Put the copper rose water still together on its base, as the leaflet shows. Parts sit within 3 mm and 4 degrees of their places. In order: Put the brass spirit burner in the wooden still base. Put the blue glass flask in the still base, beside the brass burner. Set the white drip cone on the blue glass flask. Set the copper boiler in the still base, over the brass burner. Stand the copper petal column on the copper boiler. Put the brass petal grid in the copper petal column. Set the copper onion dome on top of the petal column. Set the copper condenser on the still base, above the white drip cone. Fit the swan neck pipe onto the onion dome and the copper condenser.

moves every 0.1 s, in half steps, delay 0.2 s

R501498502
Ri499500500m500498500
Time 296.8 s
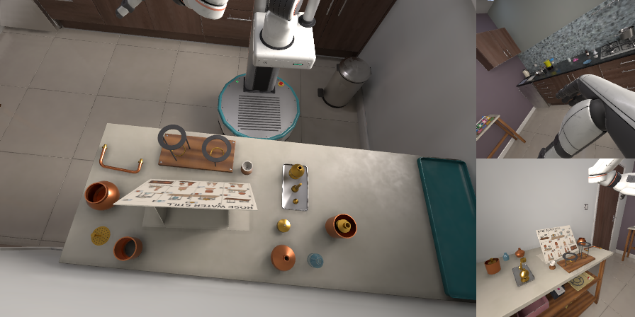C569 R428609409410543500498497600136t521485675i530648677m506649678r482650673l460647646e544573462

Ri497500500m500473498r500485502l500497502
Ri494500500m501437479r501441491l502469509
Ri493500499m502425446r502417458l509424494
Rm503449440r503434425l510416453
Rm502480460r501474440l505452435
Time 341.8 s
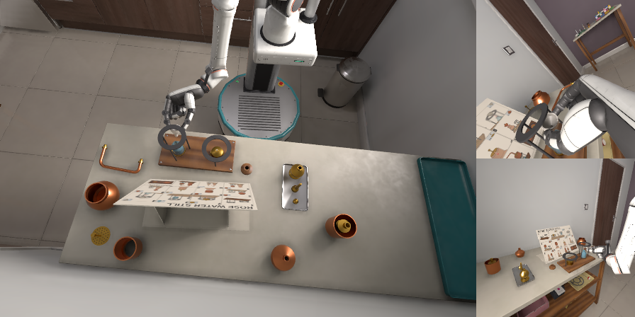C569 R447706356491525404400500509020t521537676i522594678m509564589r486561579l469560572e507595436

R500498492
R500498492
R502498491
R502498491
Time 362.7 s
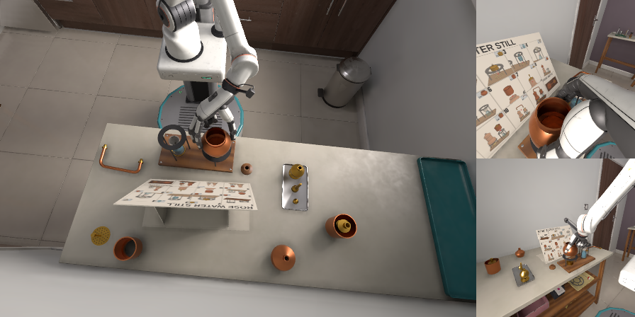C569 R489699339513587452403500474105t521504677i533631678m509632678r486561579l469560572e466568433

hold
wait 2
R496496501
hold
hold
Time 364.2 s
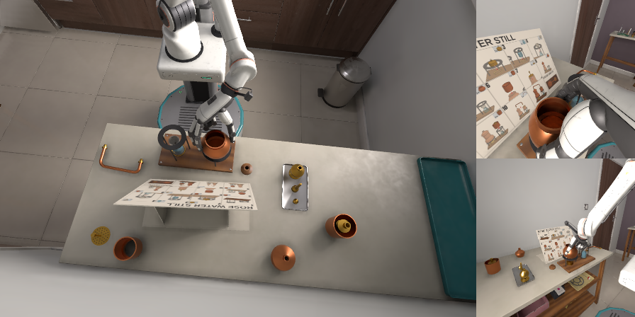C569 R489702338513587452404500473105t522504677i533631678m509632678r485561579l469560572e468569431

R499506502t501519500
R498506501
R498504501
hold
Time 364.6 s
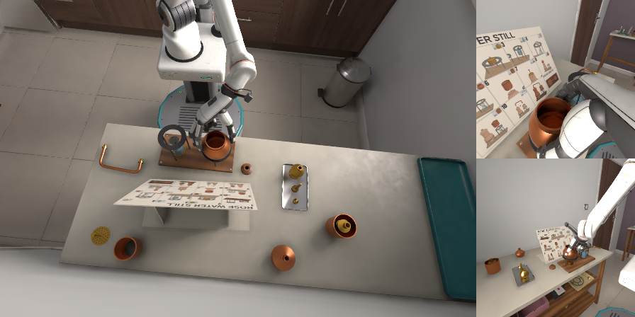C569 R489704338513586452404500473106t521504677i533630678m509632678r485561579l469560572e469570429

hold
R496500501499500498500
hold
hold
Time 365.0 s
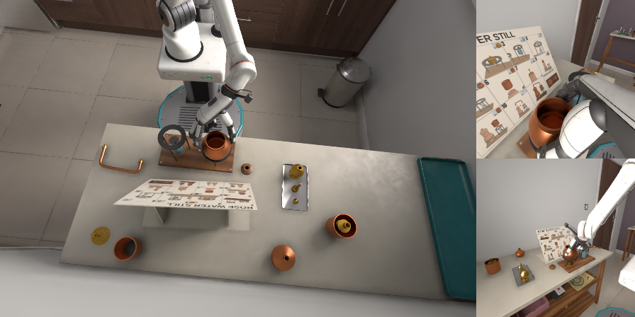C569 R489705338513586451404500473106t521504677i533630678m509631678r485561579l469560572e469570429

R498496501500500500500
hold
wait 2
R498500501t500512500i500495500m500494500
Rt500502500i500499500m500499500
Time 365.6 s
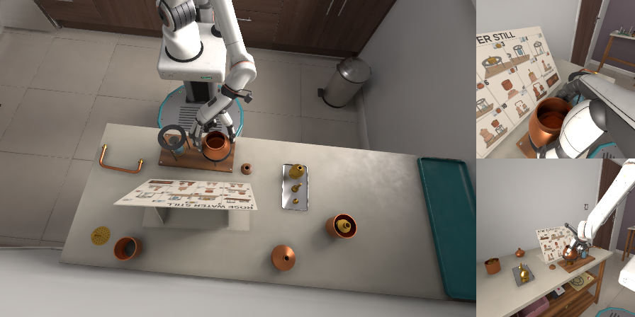C569 R489705338513586451404500473108t521503677i534631678m509632678r485561579l469560572e469570429

R499500502t500499500i500501500m500501500
Rt500499500i500502500m500502500
Rt500499500i500502500m500502500
Rt500498500i500502500m500502500
Rt500492500i500507500m500507500r501498503l500498503
R498498501t500492500r501496505l500498505
Rr501497509l501497508
Rt500498500i500501500m500501500r500499506l500499505
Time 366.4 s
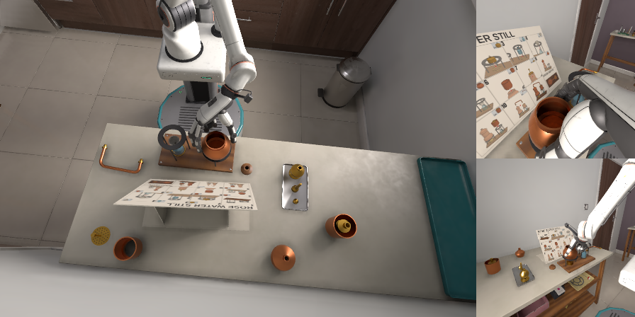C569 R489705339513586451404500473125t521494677i534640678m509640678r486558584l468557576e469570429

Rr499500504l500501504
Rr499500503l501500502
Rr500500503l501500502
Rr500500503l501500502
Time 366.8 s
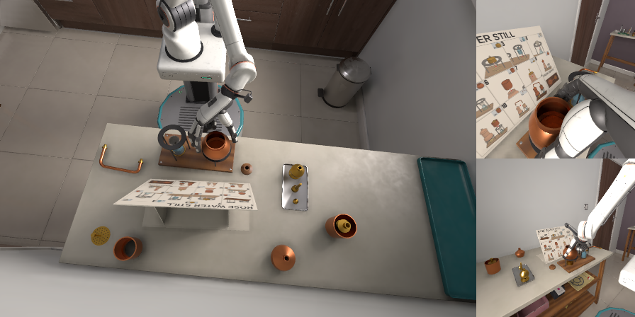C569 R489705339513586451404500473127t521492677i534640678m509641678r486557590l469557582e469570429

Rr500500503l501500502
R497490505
R494472516l500499501
R490452523t500504500i500496500m500495500l500499501
R486434524498496501500t500509500i500491500m500490500
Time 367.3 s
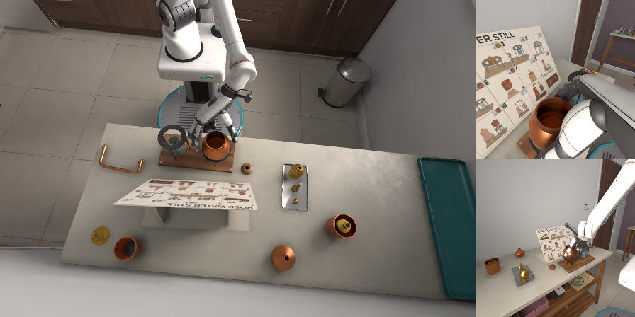C569 R488702340513586451404500473127t521492677i534640678m509641678r486557594l470556584e467569432

R483428513497488505500t500511500i500489500m500488500
R477430483494478510500t500510500i500489500m500488500
R472438458490472515500t500504500i500496500m500495500
R469454446488472518500t500503500i500496500m500496500
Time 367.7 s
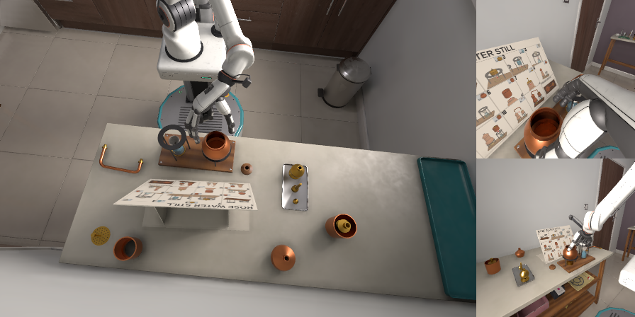C569 R485687341515585450407496464102t521504677i534627678m509627678r486557594l470556585e455565444

R468464442489472520500t500503500
R468470442487472522500t500503500
R468472442487474522500t500501500m500499500
R468474442487474522500t500506500i500497500m500496500r500500498l501500498
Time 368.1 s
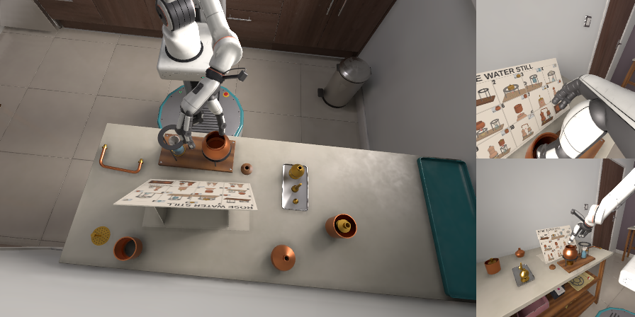C569 R478679329514584447419479445094t521508677i534624678m509623678r486557594l470556585e452564447

R467476445487474522500t500499500i500501500m500499500r500499500l501500500
R468476449487474522500t500500499i500500499m500501500r500500501
R470476450487474520500t500499500i500501500r500500501
R471478452489474520500
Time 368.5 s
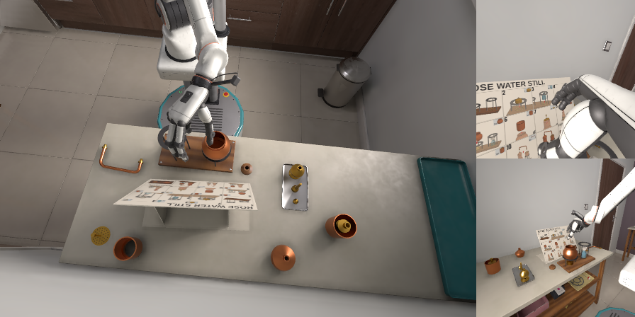C569 R472674318511582444434464434091t521510677i534623678m509621678r486557593l470556584e451564445

R469480454491476519500
R469480454491476519500
R472478456491476519500
R472478458493476520500
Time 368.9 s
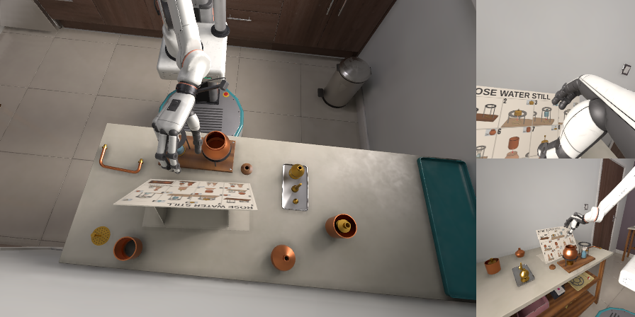C569 R465669305510580441458449425092t521510677i534623678m509623678r486557594l470556585e451565442

R472480456495478520500
R472480456495478520500
R474478455495478520500
R472478458495478520500
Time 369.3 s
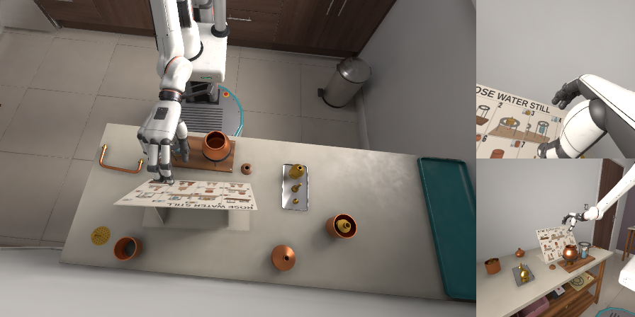C569 R459664295508579439480442421092t521510677i534623678m509623678r486557594l470556585e449565438

R472478458495476520500
R472480458497478519500
R472480456497478521500
R472478456496478524500
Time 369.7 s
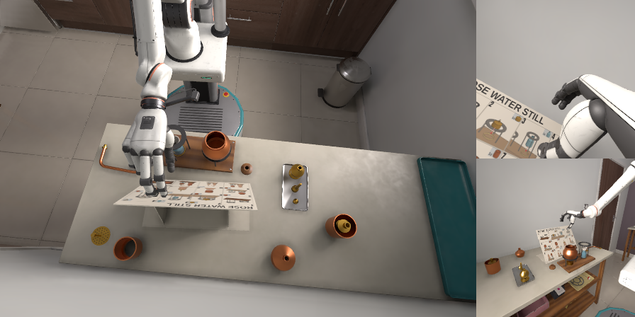C569 R454660287506579439501439421092t521510677i534623678m509623678r486557594l470556585e447566433

R472478458498478523500
R472478458498478523500
R470480456498478523500
R470478456498478523500
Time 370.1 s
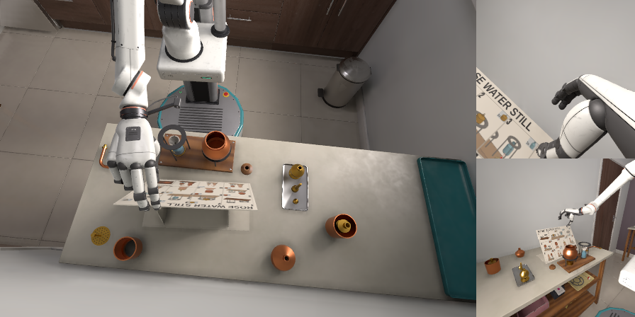C569 R447655276502579439529441425092t521510677i534623678m509623678r486557594l470556585e444568426

R472480456498478525500
R470482456499478527500
R469490454501476527500
R464500452502474524500
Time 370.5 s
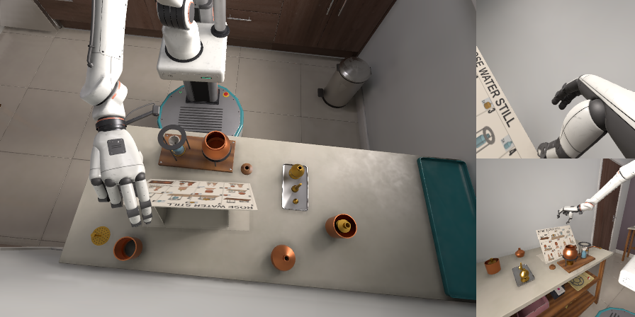C569 R441651265496579439552449432092t521510677i534623678m509623678r486557594l470556585e441572417

R462518452504474522500
R457538454506472521500
R453556455509472518500
R449572458510474516500
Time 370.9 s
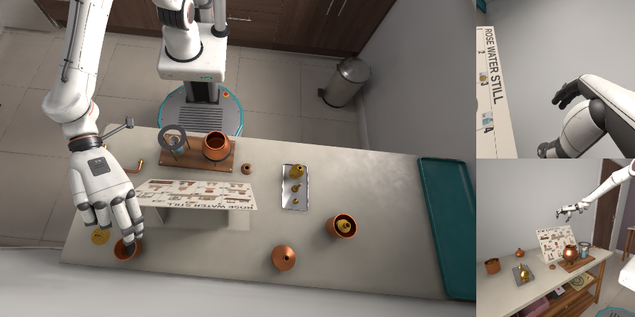C569 R432656255494581441573463443092t521510677i534623678m509623678r486557594l470556585e434581403

R451582463512474513500
R452586467512476513500
R455590471512480513500
R460590475509482516500
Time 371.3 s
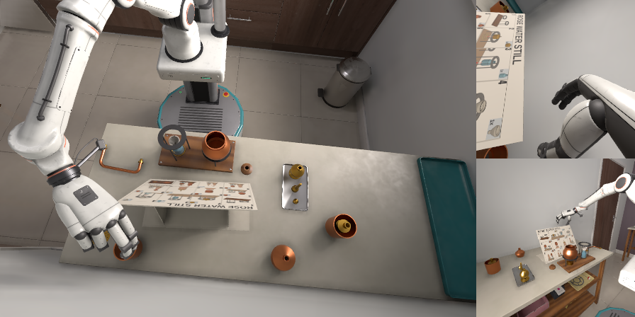C569 R423671247496585448586476455092t521510677i534623678m509623678r486557594l470556585e425600385

R464592483507482517500
R474590488503484518500
R481584497499486519500
R492562502496488518500
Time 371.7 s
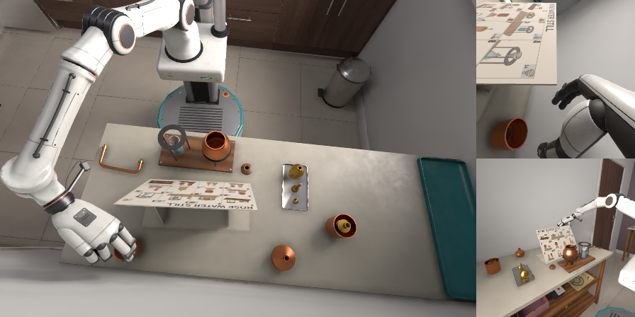C569 R414692242493588454594490467092t521510677i534623678m509623678r486557594l470556585e420622374

R497534505497492511500
hold
R501502504
hold
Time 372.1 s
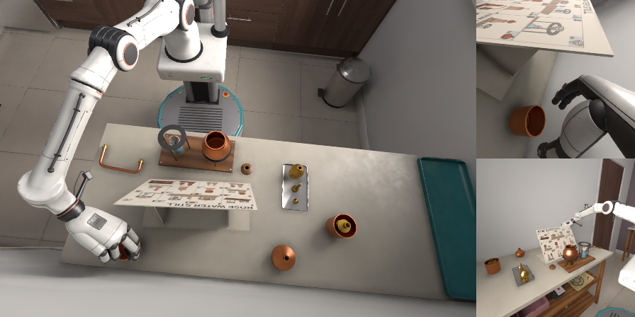C569 R411705242487587452597500474092t521510677i534623678m509623678r486557594l470556585e420626373

hold
R501496502498500501500
R501498502
R501516504
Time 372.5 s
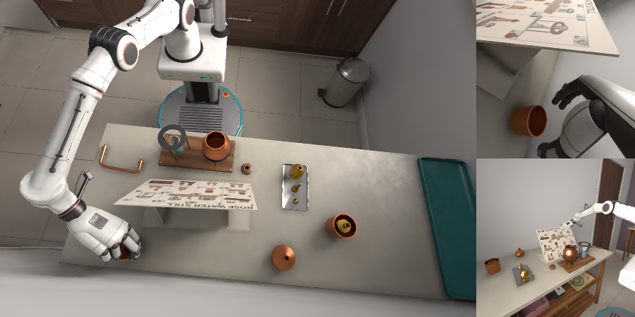C569 R412705242487587452597500474092t521510677i534623678m509623678r486557594l470556585e420625373

R503538503
R503554503501500502500
R503558503t500501500i500499500m500498500
R503548503t500504500i500496500m500495500
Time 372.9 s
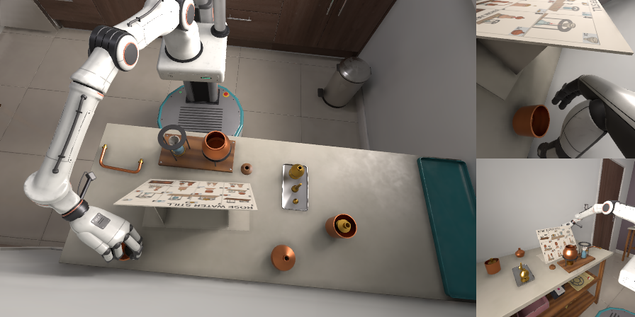C569 R412711242487586451597500474092t521510677i534623678m509623678r486557594l470556585e420628372

R501538504
R501518502t500504500i500496500m500495500
Rt500503500i500496500m500495500
R501498502t500504500i500496500m500495500
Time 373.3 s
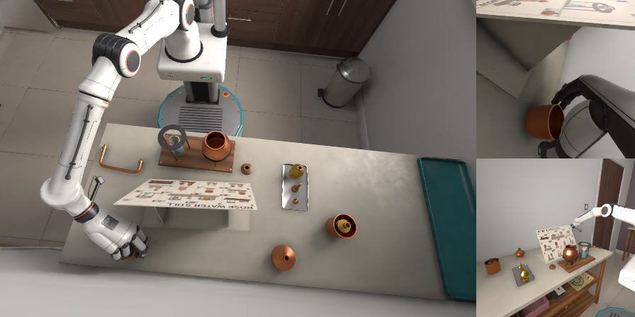C569 R412721242486586451597501474083t522514677i534619678m509618678r486557594l470556585e420631371

Rt500504500i500495500m501500500
Rt500504500i500495500m500502500
Rt500504500i500495500
Rt500502500i500499500m500498500
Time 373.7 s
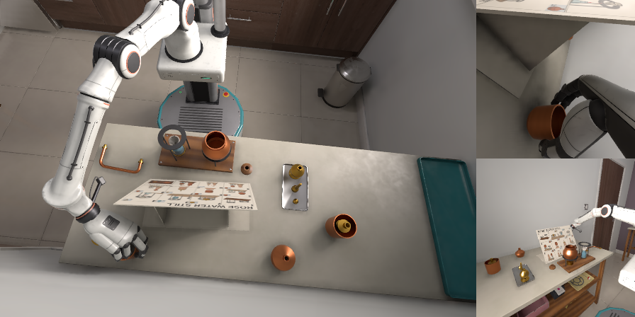C569 R412721242486586451597501474076t522518677i534614678m509616678r486557594l470556585e420631371

Rt500509499i499496499m500494499r500501497l500500498
Rt501516498i499492499m500491499r500500496l500500496
Rt501518498i499491499m500492499r500500496l501500496
Rt501519498i499489499m500490499r500500496l501501496
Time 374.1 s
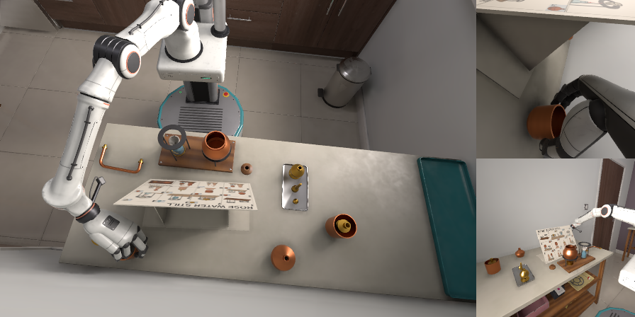C569 R412721242486586451597501474072t522520677i534613678m509613678r486557591l470556582e420631371

Ri499488499m500490498r500500496l501501496
Rr500501496
R503496503i499489499r500501496l500501497
hold
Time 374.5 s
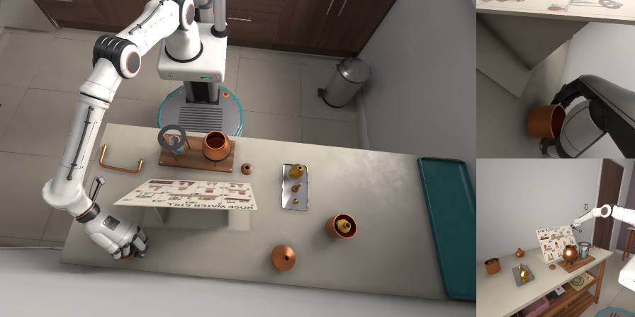C569 R412721242486586451597501474071t522520677i534612678m509612678r486557586l470557577e420631371

Rt501520497r499501496l500501497
hold
Rr499501497l500501497
R499488502
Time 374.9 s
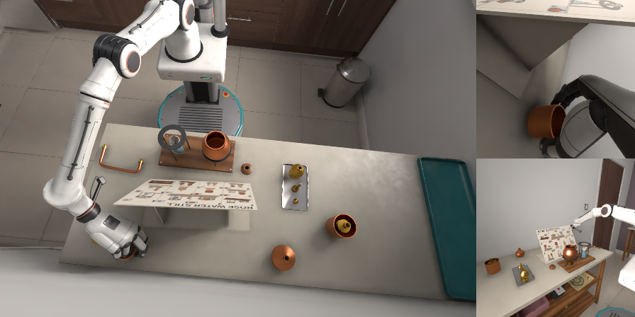C569 R412721243486586451597501474071t522520677i534613678m509612678r486558581l469558574e420631371

R499466502r500502499l500501499
R501440502
R500416500501498498500r500502499
R502404499503496497500
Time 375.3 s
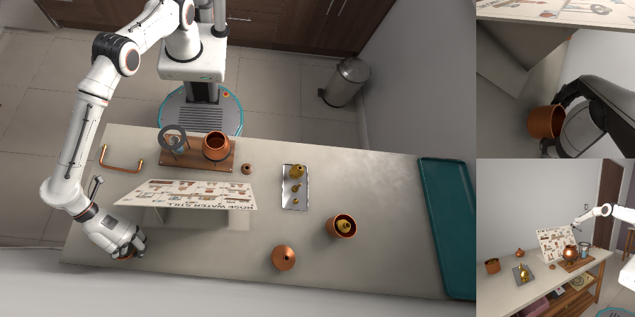C569 R412715243486586451597501474071t522520677i534613678m509612678r486560580l469560572e420627372

R509396502504494499500
R522394506502492499500
R537394513499490502500
R544398519497490503500
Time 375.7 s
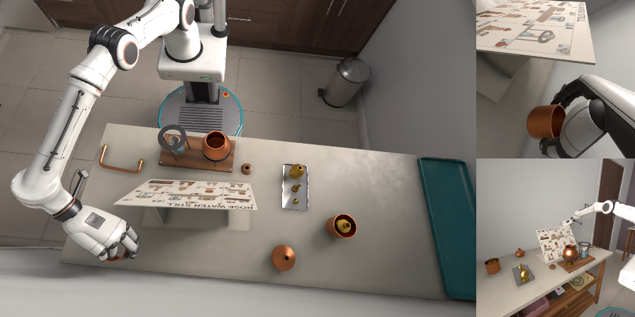C569 R415694243490587452598500479071t522520677i534613678m509612678r486561579l469560572e421623373

R550402526498490501500
R553406529500490500500
R554406531500492500500
R555410535499492498500
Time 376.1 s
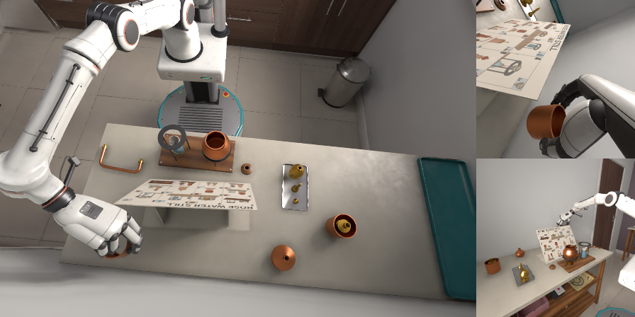C569 R427670248492586450599501487071t522520677i534613678m509612678r486561579l469560572e426609379

R556412541499492498500
R557422551500492500500
R558434563500490500500
R560452577502488499500
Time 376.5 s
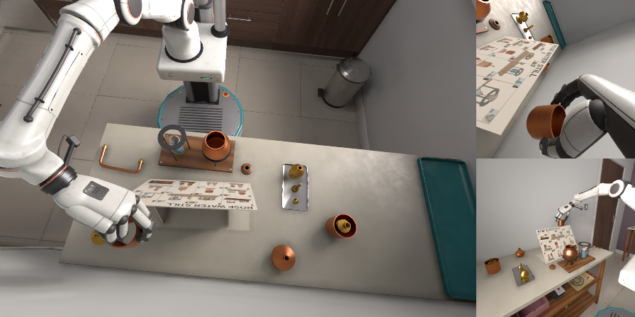C569 R437654256495586448600501491071t522520677i534613678m509612678r486561579l469560572e432594387

R556474586504488499500
R556490593504488499500
R554502595501488498500
R554510595501488498500
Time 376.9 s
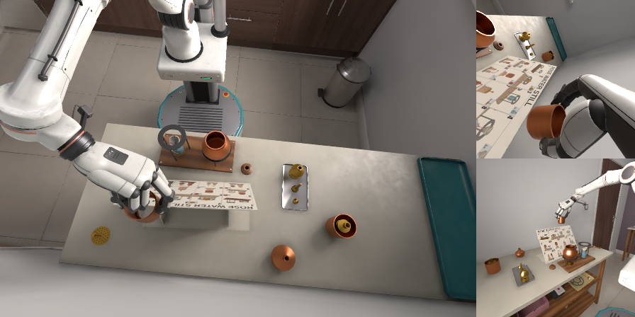C569 R452648276499586448600501501071t522520677i534613678m509612678r486561579l469560572e438580403

R552518596504488499500
R552522594504488499500
R552524594502488499500
R549524592502488499500
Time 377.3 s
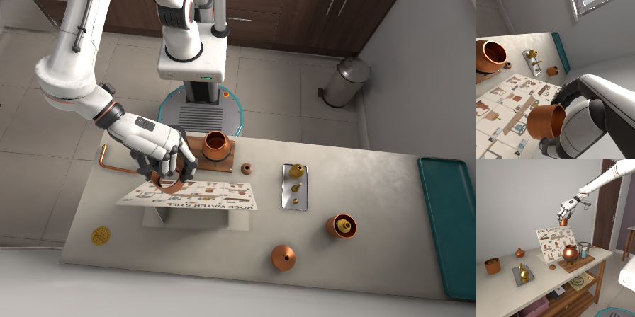C569 R462651294503586449600501508071t522520677i534613678m509612678r486561579l469560572e443571419

R549526592504488499500
R549526592504488499500
R552528594502488499500
R550532594502490499500
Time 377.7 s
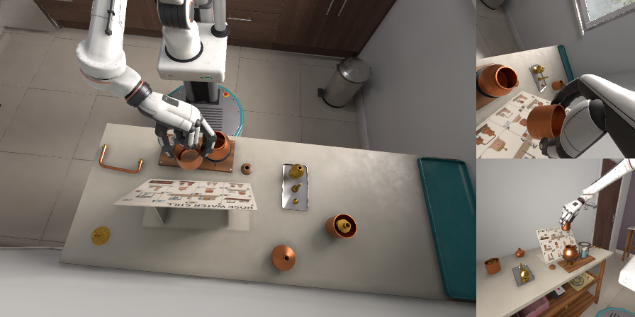C569 R475658316508586449598501518071t522520677i534613678m509612678r486561579l469560572e446566434

R547536591502490499500
R545544583501490498500
R536556565501492498500
R523564548504494499500
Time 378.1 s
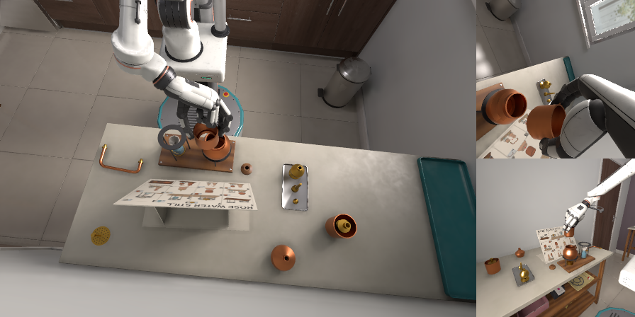C569 R485665333511586449597502524071t522520677i534613678m509612678r486561579l469560572e448564447

R510556522
R502538506
R498518501
hold
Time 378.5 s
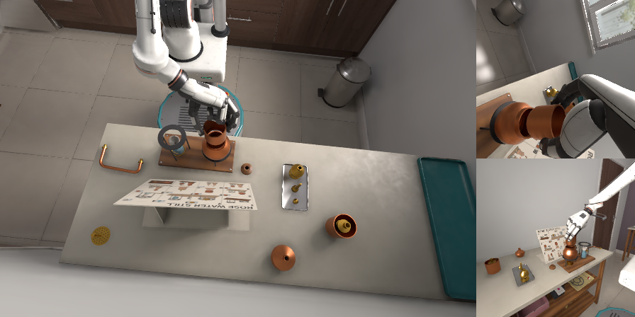C569 R488678339512586451597501526071t522520677i534613678m509612678r486561579l469560572e448564445

hold
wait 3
R496498501
hold
R498498501
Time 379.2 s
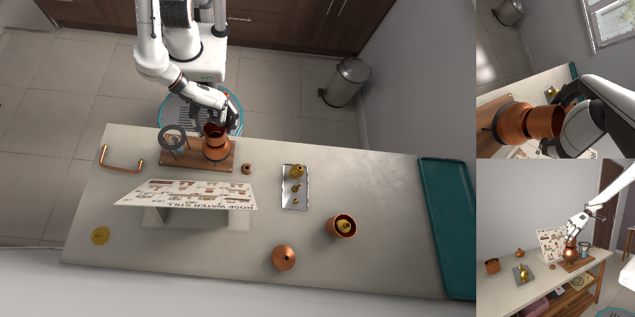C569 R488678339513586451597501526071t522520677i534613678m509612678r486561579l469560572e448565444

hold
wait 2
R500502500
R500506500
R500508500
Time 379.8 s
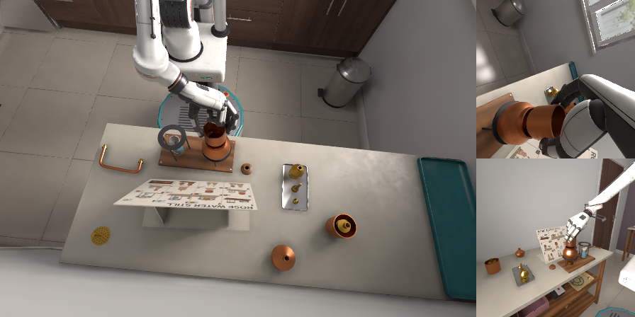C569 R488679339513586451597501526071t522520677i534613678m509612678r486561579l469560572e448565444

R500508500
R498508501t500519498
R498506501
R498508501499500498500
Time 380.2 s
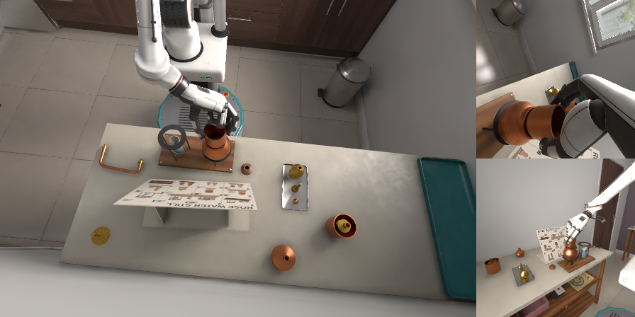C569 R488681339513586451596501526071t522520677i534613678m509612678r486561579l469560572e448565442

R499508502
R499508502
R501508502
R499506502
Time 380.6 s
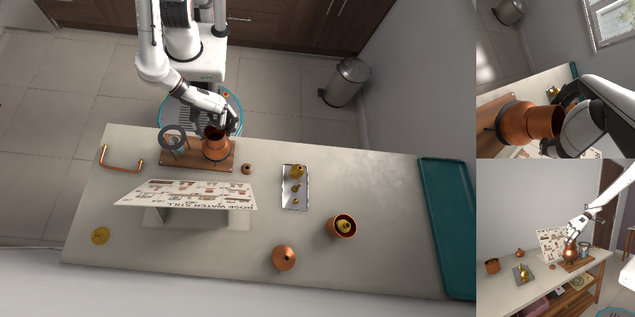C569 R488683338513586451597500526071t522519677i534612678m509612678r486561579l469560572e448565440

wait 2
Rt500517498i500491499m500492498
Rt500507500i500496500m500497500
Rt500499500i500501500m500501500
Rt500499500m500501500
Rt500499500i500502500m500502500
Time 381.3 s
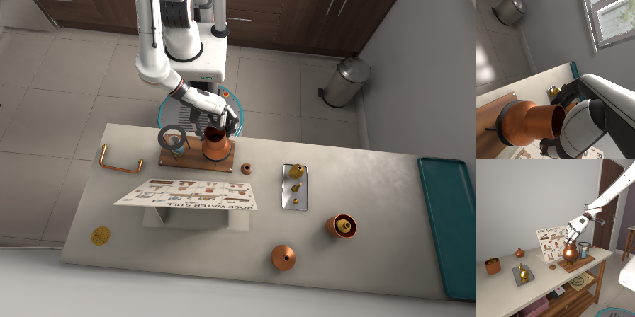C569 R488684339513586451596500526076t521517677i534615678m509615678r486561579l469560572e448565440

Rt500498500i500502500m500502500
Rt500496500i500504500m500504500r500500501l500500501
Rt500494500i500506500m500506500r500496504l500500504
Rt500496500r500497509l501497507
Rr500499506l501497508
Rr500500504
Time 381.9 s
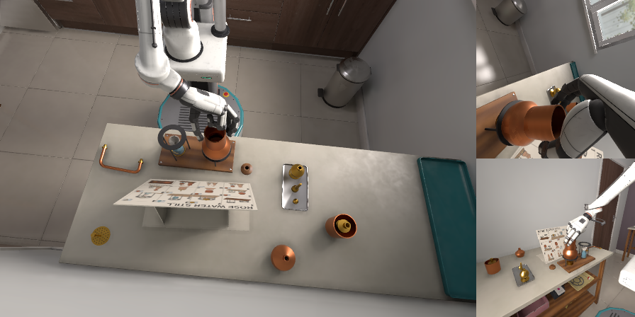C569 R488684339513586451596500526087t521512677i534620678m509621678r486557586l469557578e448565440

Rr500500503
Rr500500503l501500502
Rr500500503l501500502
Rr500500503
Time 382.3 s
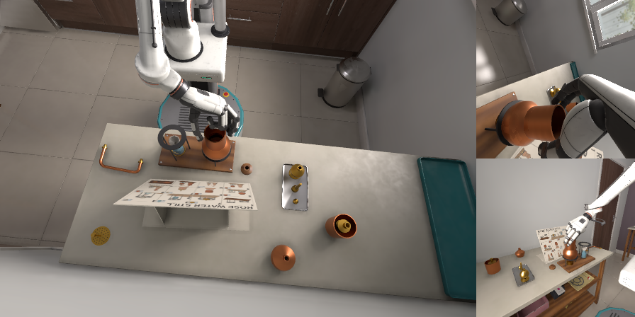C569 R488684339513586451596500526088t521511677i534621678m509621678r486557590l469556582e448565440

R499496502r500500503l500499501
R497482511l500499501
R493462520t500501500i499498500m500498500r500500501
R484444525500502500500t500507500i499493500m500493500
R474434519504508499500t500512500i500488500m500488500
